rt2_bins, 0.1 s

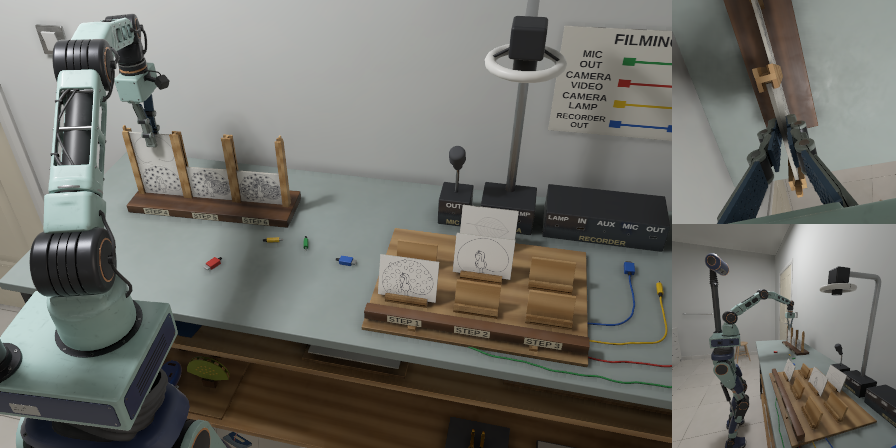R 654 160 197, 1 -1 -100, -100 4 -1, 10. Base. Camera -694 -600 1021, 77 17 -61, 18 -98 -5

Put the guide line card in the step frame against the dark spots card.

0 128 128 128 128 128 128 225 128 128 128
